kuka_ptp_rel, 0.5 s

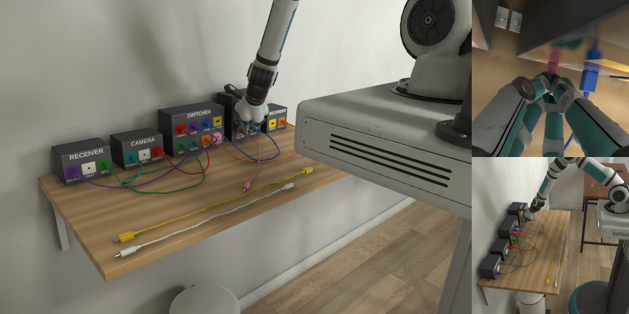R joints 12 51 102 40 -11 73, 699 -165 974, 54 -24 -81, -56 -82 -13, 5, tips 0 -8 149, 5 0 150, 11 8 153, 0 10 151, -7 1 150. Torso joints 862. Base. Camera -161 588 1336, 71 -59 -38, -63 -77 1

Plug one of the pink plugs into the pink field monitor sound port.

GRIP(0.0)
SET_thumb({thumb_x 0.0, thumb_y -15.6, thumb_z 6.6})
SET_index({index_x 19.3, index_y -3.4, index_z 11.4})
SET_middle({middle_x 12.2, middle_y 14.4, middle_z 12.7})
SET_ring({ring_x -10.3, ring_y 13.6, ring_z 12.0})
SET_little({little_x -18.6, little_y -4.6, little_z 11.9})
